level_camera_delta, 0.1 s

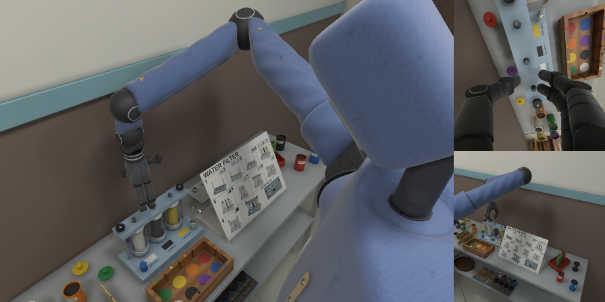R -272 719 713, -1 100 0, 53 0 -85, 32, tips 0 -28 177, 15 26 178, -15 27 178. Base. Camera 1822, 1 58 81, 100 -2 0

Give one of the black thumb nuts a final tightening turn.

R520500523500457500501t500500500i500500500m500499500 B500500500
